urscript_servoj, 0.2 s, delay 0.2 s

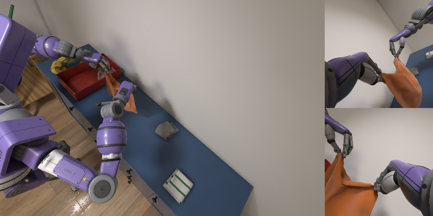R joints 79 75 -40 130 49 -40 41, 536 -198 307, 56 24 -79, 72 33 61, 0, tips 16 38 125, 21 49 125, 4 47 126, -13 47 122. L joints 102 47 -65 119 60 -36 28, 525 -19 306, 36 -50 -79, -47 63 -62, 0, tips 16 -43 124, 21 -54 126, 3 -48 124, -12 -47 121. Torso joints 420. Base. Camera 180 -614 1000, 49 26 -83, 67 -73 16
servoj([1.3793, 1.3087, -0.7032, 2.2606, 0.8576, -0.7044, 0.7165]) # right
rq_move(255) # right
set_thumb([0.016, 0.038, 0.125]) # right
set_index([0.021, 0.049, 0.125]) # right
set_middle([0.004, 0.047, 0.126]) # right
set_ring([-0.013, 0.047, 0.122]) # right
servoj([1.7723, 0.8164, -1.1314, 2.0846, 1.0420, -0.6269, 0.4800]) # left
rq_move(255) # left
set_thumb([0.016, -0.043, 0.124]) # left
set_index([0.021, -0.054, 0.126]) # left
set_middle([0.003, -0.048, 0.124]) # left
set_ring([-0.012, -0.047, 0.121]) # left
set_torso([0.420])
set_base([0.000, 0.000, 0.0000])

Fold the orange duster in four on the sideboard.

servoj([1.3974, 1.3369, -0.6901, 2.3111, 0.7715, -0.7038, 0.8355]) # right
set_thumb([0.020, 0.075, 0.106]) # right
set_index([0.018, 0.027, 0.114]) # right
set_middle([0.005, 0.037, 0.119]) # right
servoj([1.7984, 0.8413, -1.1209, 2.0813, 1.0782, -0.5646, 0.4647]) # left
set_thumb([0.020, -0.076, 0.105]) # left
set_index([0.019, -0.030, 0.115]) # left
set_middle([0.005, -0.041, 0.120]) # left
